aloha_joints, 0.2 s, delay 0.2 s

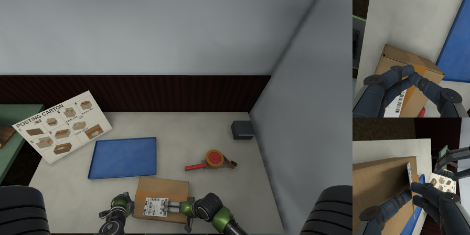R joints -43 -35 113 17 -61 -47, 202 44 162, 9 89 -46, 4 45 89, 0, tips 0 -6 145, 12 6 147, -12 7 146. L joints -56 -55 127 -59 -60 -82, 219 211 178, 26 -2 -97, 94 25 24, 0, tips 0 4 144, 12 -4 146, -12 -4 146. Torso joints 783. Base. Head 0 55. Camera 102 1 1019, 57 0 -82, 0 -100 0
[-0.979, -0.960, 2.211, -1.026, -1.055, -1.424, 0.00, 0.000, 0.004, 0.144, 0.012, -0.004, 0.146, -0.012, -0.004, 0.146, -0.752, -0.605, 1.965, 0.295, -1.069, -0.824, 0.00, 0.000, -0.006, 0.145, 0.012, 0.006, 0.147, -0.012, 0.007, 0.146, 0.783, 0.000, 0.000, 0.000, 0.001, 0.960]

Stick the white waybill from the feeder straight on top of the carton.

[-0.981, -0.960, 2.211, -1.026, -1.056, -1.424, 0.00, 0.000, 0.003, 0.144, 0.012, -0.003, 0.146, -0.012, -0.002, 0.146, -0.897, -0.534, 1.946, 0.078, -1.286, -0.591, 0.00, 0.000, 0.000, 0.143, 0.012, -0.001, 0.144, -0.012, 0.002, 0.144, 0.783, 0.000, 0.000, 0.000, 0.003, 0.960]
